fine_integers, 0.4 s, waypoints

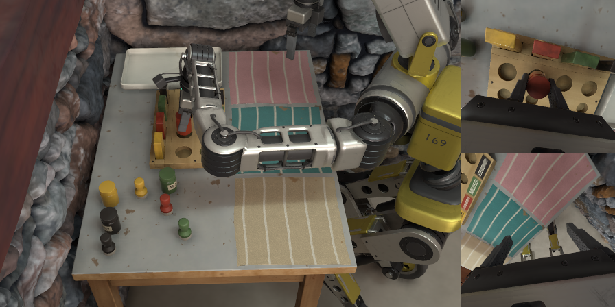R 345 -61 196, 0 0 -100, 0 -100 0, 110. L 521 243 65, 21 15 -97, 56 -83 0, 38. Base. Camera -120 994 1004, 37 -57 -74, -84 -54 0
34478,-6052,19649,-31398,37,9,11000,52055,24253,6493,-29040,-8979,-3801,3840,0,0,0

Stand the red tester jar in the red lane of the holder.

34540,-6029,19723,-31415,25,-4,11000,51963,24191,5959,-29042,-9021,-3789,2631,28,2,1
